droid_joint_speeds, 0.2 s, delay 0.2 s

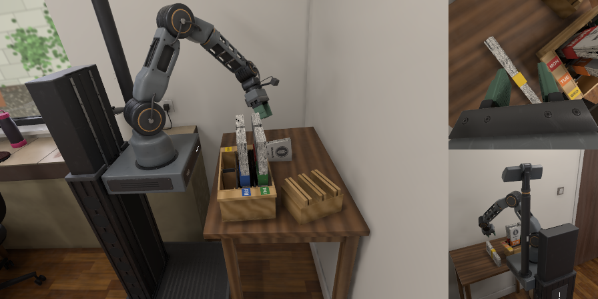R joints -40 28 108 -43 54 -90, 462 202 222, 35 -43 -84, -41 -87 27, 44. Torso joints 569. Base. Camera 437 -743 606, -15 86 -49, 99 10 -12

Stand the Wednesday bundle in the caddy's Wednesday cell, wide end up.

[0.35, 0.24, -0.17, 1.11, -0.37, -1.70, 0.53, 0.000, 0.000, 0.000, 0.00]
